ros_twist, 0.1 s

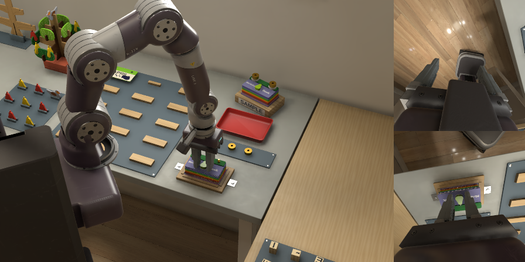R 71 -476 56, 0 0 -100, 69 72 0, 27. L 451 236 100, 0 0 -100, 0 -100 0, 94. Base. Camera -987 -96 1235, 69 -24 -69, -35 -94 -3

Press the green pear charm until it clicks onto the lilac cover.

right_twist: {linear: {x: -0.003, y: -0.006, z: 0.026}, angular: {x: 0.00, y: 0.00, z: 0.00}}
right_gripper: {position: 0.027}
left_twist: {linear: {x: 0.000, y: 0.000, z: 0.000}, angular: {x: 0.00, y: 0.00, z: 0.00}}
left_gripper: {position: 0.094}
cmd_vel: {linear: {x: 0.000, y: 0.000}, angular: {z: 0.00}}
